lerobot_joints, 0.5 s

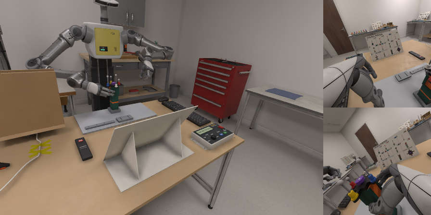R joints 11 52 -36 118 61 -18 62, 563 -153 171, 0 93 -38, 100 0 0, 58, tips 13 14 134, 26 87 135, 7 88 135, -11 43 71. L joints 54 55 -68 128 32 -64 99, 596 80 245, 0 -40 -91, -100 0 0, 20, tips 15 -25 122, 17 -76 124, 7 -47 80, -11 -43 71. Torso joints 719. Base. Camera 1585 -525 557, -70 58 -42, 60 80 10
{"right_j1.pos": 10.9, "right_j2.pos": 52.4, "right_j3.pos": -35.9, "right_j4.pos": 117.8, "right_j5.pos": 60.6, "right_j6.pos": -18.0, "right_j7.pos": 62.4, "right_grip.pos": 56, "right_thumb_x.pos": 12.5, "right_thumb_y.pos": 13.5, "right_thumb_z.pos": 133.9, "right_index_x.pos": 26.0, "right_index_y.pos": 87.4, "right_index_z.pos": 134.9, "right_middle_x.pos": 6.8, "right_middle_y.pos": 87.8, "right_middle_z.pos": 135.1, "right_ring_x.pos": -10.6, "right_ring_y.pos": 43.5, "right_ring_z.pos": 71.4, "left_j1.pos": 54.2, "left_j2.pos": 55.2, "left_j3.pos": -67.9, "left_j4.pos": 127.6, "left_j5.pos": 31.6, "left_j6.pos": -64.2, "left_j7.pos": 99.1, "left_grip.pos": 20, "left_thumb_x.pos": 15.5, "left_thumb_y.pos": -24.9, "left_thumb_z.pos": 122.1, "left_index_x.pos": 17.1, "left_index_y.pos": -76.0, "left_index_z.pos": 123.7, "left_middle_x.pos": 6.6, "left_middle_y.pos": -46.8, "left_middle_z.pos": 80.2, "left_ring_x.pos": -10.5, "left_ring_y.pos": -43.5, "left_ring_z.pos": 71.1, "t1.pos": 719.3, "forward.pos": 0.0, "left.pos": 0.0, "turn_left.pos": 0.0}

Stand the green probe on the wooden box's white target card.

{"right_j1.pos": 10.2, "right_j2.pos": 48.6, "right_j3.pos": -35.4, "right_j4.pos": 117.4, "right_j5.pos": 56.6, "right_j6.pos": -20.0, "right_j7.pos": 63.6, "right_grip.pos": 56, "right_thumb_x.pos": 12.4, "right_thumb_y.pos": 14.1, "right_thumb_z.pos": 133.9, "right_index_x.pos": 25.9, "right_index_y.pos": 87.6, "right_index_z.pos": 135.0, "right_middle_x.pos": 6.8, "right_middle_y.pos": 87.8, "right_middle_z.pos": 135.1, "right_ring_x.pos": -10.6, "right_ring_y.pos": 43.5, "right_ring_z.pos": 71.5, "left_j1.pos": 54.2, "left_j2.pos": 55.2, "left_j3.pos": -67.9, "left_j4.pos": 127.6, "left_j5.pos": 31.6, "left_j6.pos": -64.2, "left_j7.pos": 99.1, "left_grip.pos": 20, "left_thumb_x.pos": 15.7, "left_thumb_y.pos": -24.3, "left_thumb_z.pos": 121.9, "left_index_x.pos": 17.3, "left_index_y.pos": -76.6, "left_index_z.pos": 122.8, "left_middle_x.pos": 6.6, "left_middle_y.pos": -46.9, "left_middle_z.pos": 79.5, "left_ring_x.pos": -10.5, "left_ring_y.pos": -43.6, "left_ring_z.pos": 70.7, "t1.pos": 719.3, "forward.pos": 0.0, "left.pos": 0.1, "turn_left.pos": 0.0}
